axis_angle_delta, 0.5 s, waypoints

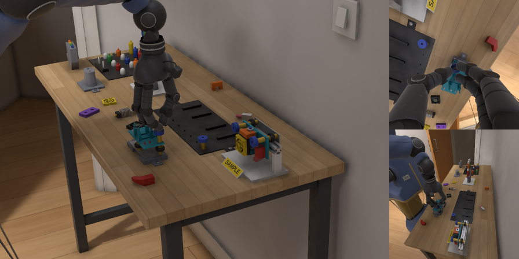R 639 -211 104, 0 0 -100, -84 -54 0, 5, tips 0 -14 177, 15 14 179, -15 13 179. Base. Camera 449 -1667 759, 17 89 -42, 98 -21 -5

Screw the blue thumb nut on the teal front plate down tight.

position: -0.1 0.2 -0.7; rotation: 0.00 -0.01 1.00 30.9; gripper: 0.5; thumb: 0.0 0.0 0.0; index: 0.0 -0.1 0.0; middle: 0.0 0.0 0.0
base: 0.0 0.0 0.0
